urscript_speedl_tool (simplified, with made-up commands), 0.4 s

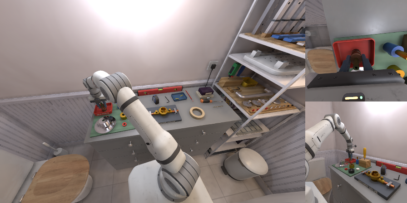R -393 602 551, 0 100 0, 98 0 21, 34. Base. Camera 664, 0 70 71, 100 0 0

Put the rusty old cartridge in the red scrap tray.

speedl(in_tool([-0.002, -0.001, 0.002, 0.00, 0.00, -0.02]), a=5)
rq_move(151)
set_base([0.000, 0.000, 0.000])
